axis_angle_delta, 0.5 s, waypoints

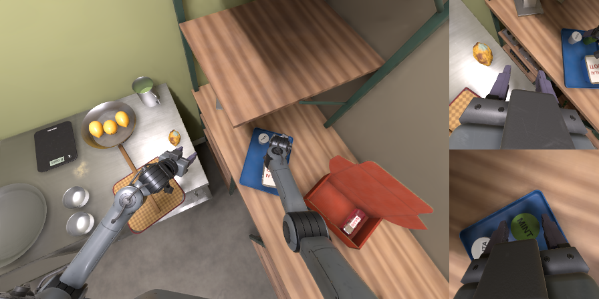R 643 -214 42, 49 -24 -84, -44 -90 0, 66. L 444 194 231, 68 -18 -71, -26 -97 0, 50. Base. Camera 215 9 929, 36 6 -93, 16 -99 0

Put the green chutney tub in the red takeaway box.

right position: -0.1 0.1 -0.1; rotation: -0.92 -0.36 0.17 0.4; gripper: 5.9
left position: 0.0 0.0 0.1
base: 0.0 0.0 0.0
